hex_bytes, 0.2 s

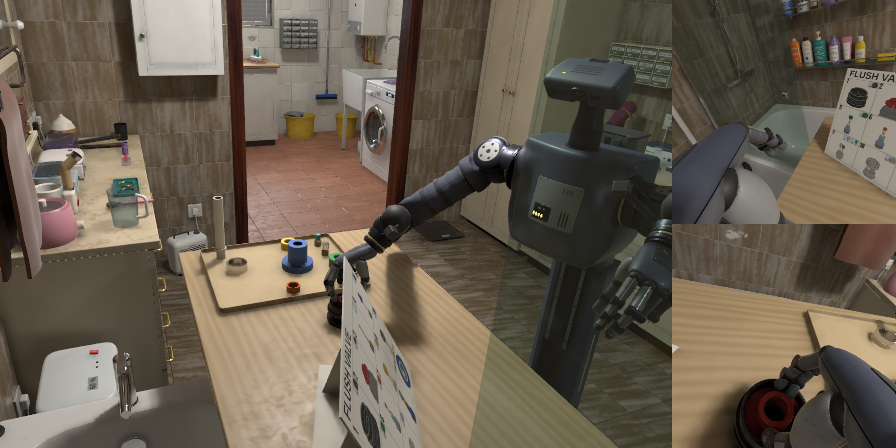R 52 666 1083, -4 93 -35, -100 -4 3, 40, tips 15 19 124, 24 76 126, 7 73 125, -10 43 56, -22 42 51. L 428 434 678, -48 88 -3, 37 23 90, 92, tips 15 7 124, 23 -100 126, 6 -100 125, -10 -40 66, -21 -40 60. Base. Camera 727, 2 40 92, 100 -4 0

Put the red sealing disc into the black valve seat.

83E8237257F87FD80D8C68008008008017E58008008008008047FB8438047ED83A8008008008008008000A1800800800800800800800800800800800800800800800800800800
